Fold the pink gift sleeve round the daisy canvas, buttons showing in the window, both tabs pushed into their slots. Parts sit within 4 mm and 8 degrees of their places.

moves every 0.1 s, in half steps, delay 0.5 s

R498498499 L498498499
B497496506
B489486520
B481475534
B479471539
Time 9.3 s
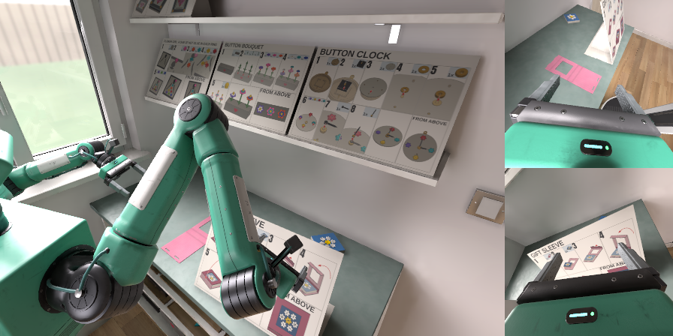C529 R518622361535547581579531448110e470550390 L395635453579556474468502405110e264636459

B483477531
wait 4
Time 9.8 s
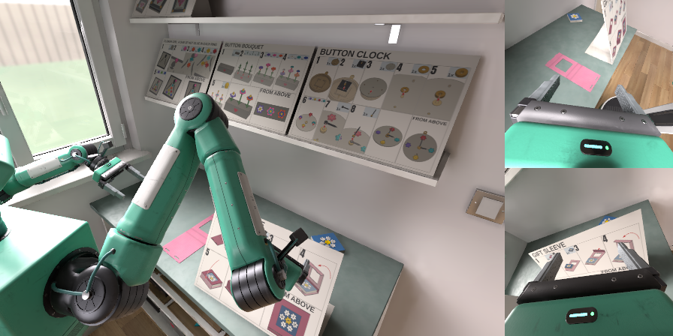C529 R521622365530547583583531453110e471550391 L391635449581555480475502403110e261636448

hold
hold
hold
hold
hold
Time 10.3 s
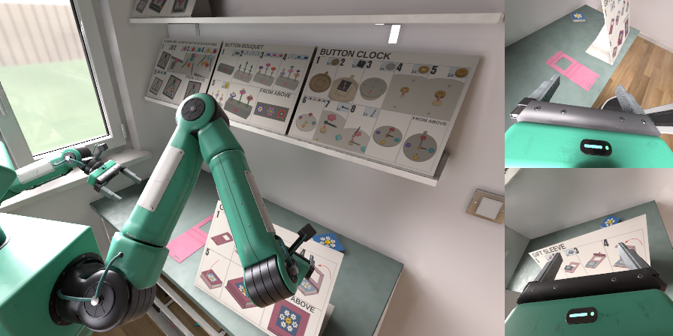C529 R522622368526547584585531457110e471550391 L389635447582555483479501402110e259636437

hold
hold
R500494497 L500492497
R499486499e497488503 L499484499e501488501
R499476499e499476504 L499476499e500478500
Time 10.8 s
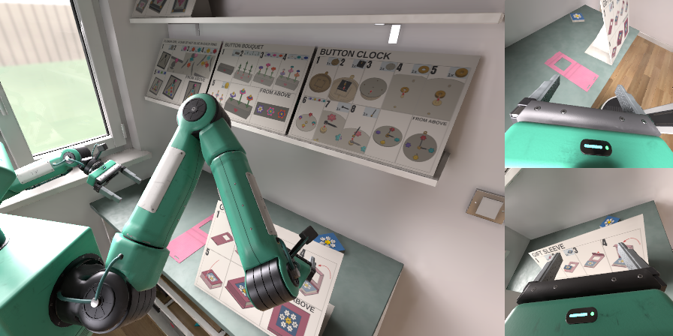C529 R523622367526547584584531457110e472550391 L390635445581556483479502402110e259636437

R497468497e500468503 L499468499e500468500
R499460496e497464503 L500462497e501464501
R500452497e493460504 L499452499e501458501
R499446499e489458506 L499446499e503456503
R499450499e493458504 L499450499e503456503
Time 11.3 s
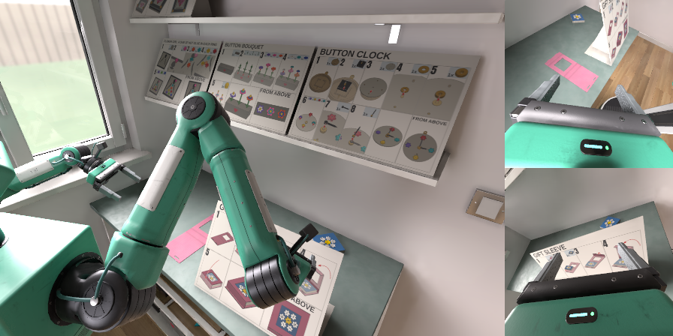C529 R523620367526547584584531457110e471549391 L390632445581556483479502402110e259635437

R499454499e496458504 L499454496e501458501
R500458497e497458503 L500456497e501460501
R500458497e497460503 L500456497e501460501
R499460499e497462503 L499460499e501462501
R499458499e496462504 L499458499e501460501
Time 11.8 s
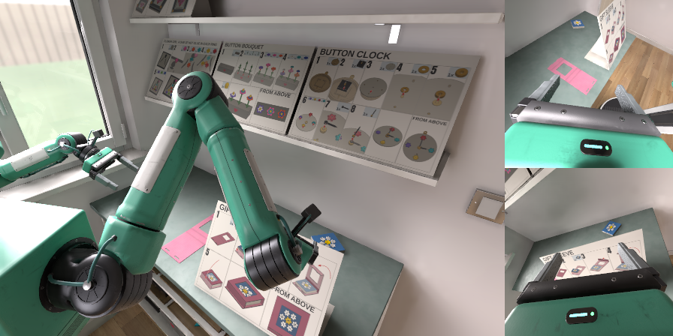C529 R523607367526547584584531456110e470536391 L390620446581556483479502402110e260622437

R497458497e496462504 L499458499e501462501
R497458497e499462504 L499458496e501462501
R500458497e497460503 L499458496e501460501
R500458497e497460503 L500458497e501460501
R500460497e499462504 L499460499e501462501
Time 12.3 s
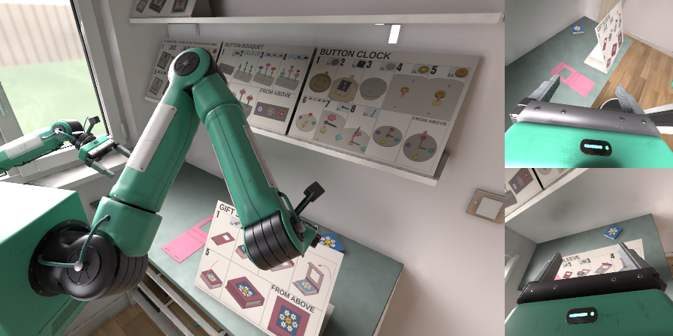C529 R523597367526547584584531456110e470527391 L390610445581556483479502402110e260613437

R499460499e499462504 L499460499e501462501
R499458499e497460503 L499458499e501460501
R497454497e496458504 L500454497e501458501
R499454496e496458504 L500454497e501458501
R499458496e499460504 L499458496e501460501
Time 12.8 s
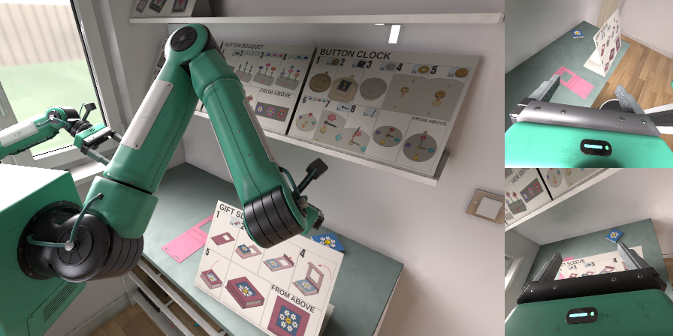C529 R523586367526547584584531456110e470516391 L390598445581556483479502402110e259602437

R500458497e497460503 L497458497e501460501
R499458499e496460504 L499458499e501460501
R499456499e496460504 L499456499e501460501
R497456497e497460506 L500456497e503460500
R499458496e499460504 L500456497e501460501
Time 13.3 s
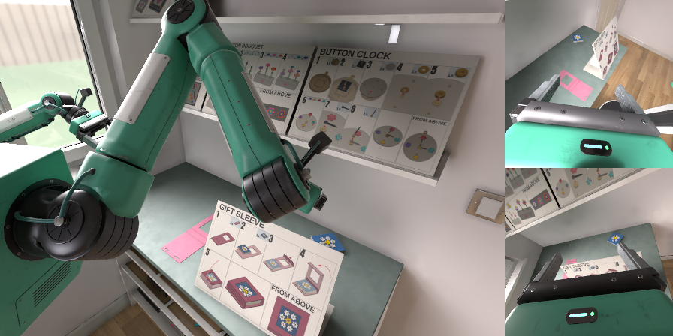C529 R523575367526547584584531456110e470505391 L390587445581556483479502402110e260591437

R500458497e497460503 L500458497e501460501
R500458497e497460503 L497458497e500460500
R499462499e500462503 L497462497e500462500
R497470497e506466503 L499470499e501468499
R499480496e503476503 L500480497e501478499
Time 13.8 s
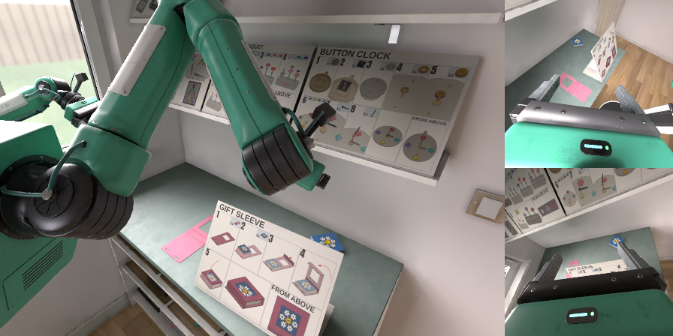C529 R523563367526547584584531456110e470494391 L390576445581556483479502402110e259579437

R500490497e499490504 L500490497
hold
hold
hold
hold
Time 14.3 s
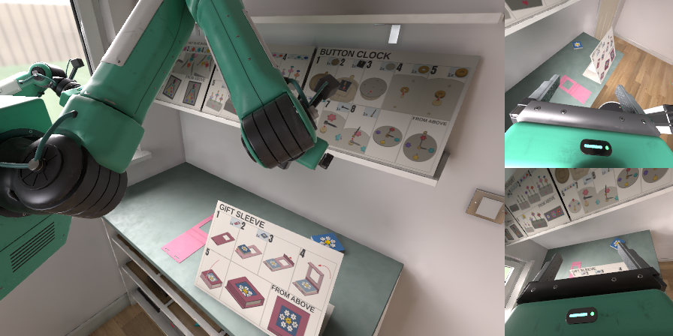C529 R523554367526547584584531457110e472482391 L390566445581556483479502402110e259568437

R502496493500502500500
R513492476494510500500e486478483
R527486454487520498500e471454461
R538472430480530494500e461460471
R542458414473538490500e460490508
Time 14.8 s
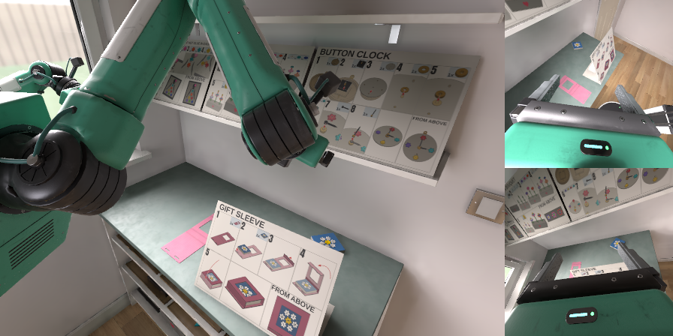C529 R523554367526547584584531456110e472482391 L390566446581556483479502402110e259567437

R541444418470542487500
R533436431468540484500
R526426447466538483500
R518418458466536480500
R509414475464532477500
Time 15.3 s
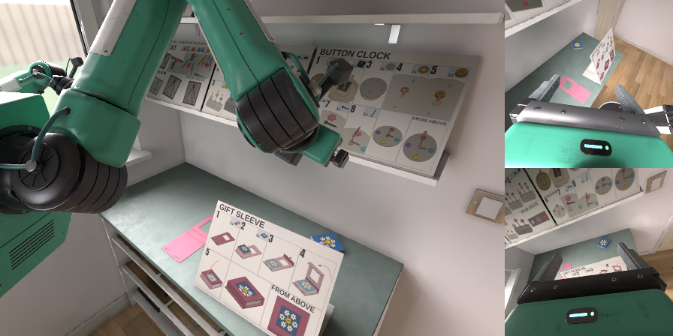C529 R530550356541554573576523439110e468475385 L390566445581556483479502402110e259567437

R502414490462530475500e442594590
R497418508462528475500e444614591
R495424527462526473500
R492432544464524471500
R488438554462522470500
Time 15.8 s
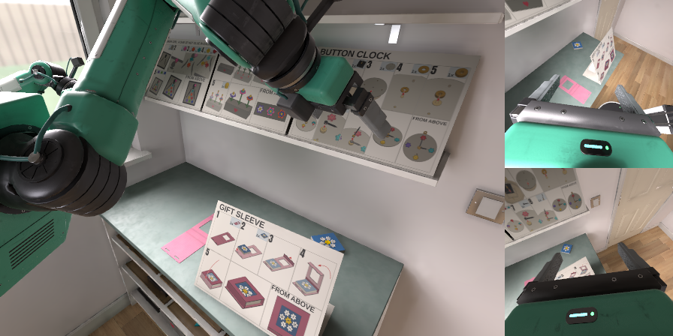C529 R537530341570562535551491414110e456482399 L390566446581556483479502402110e259567437

R485450562462520470500
R486460569464518468500e466676539
R489470572464516466500e494694525
R491478573465514464500e525708503
R489486575467512463500e536706482
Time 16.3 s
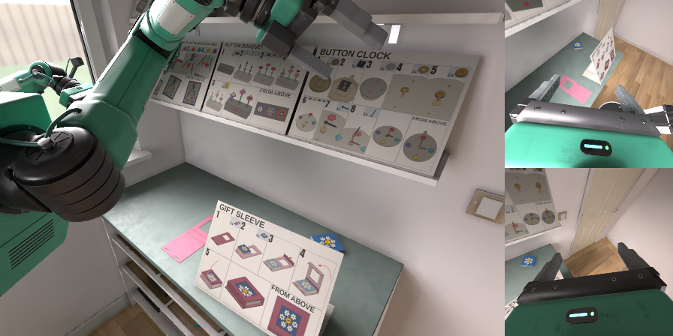C529 R535510348588548496522451416110e440510420 L390566446581556483479502402110e259567437

R486492575469508460500e519686465
R485496573471506459500
R482496570471504456500
R479498568472500454500
R478500566474496456500
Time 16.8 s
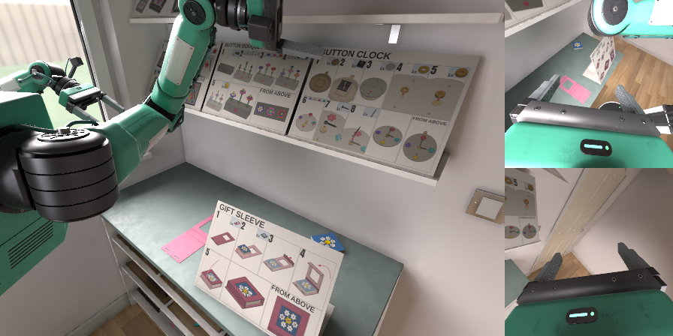C529 R531501369595513471491423436110e435557429 L390566446581556483479502402110e259567437

R477500565475492454500
R472498560477490453500
R470498558477488453500
R464496558477486456500
R458496555477484456500
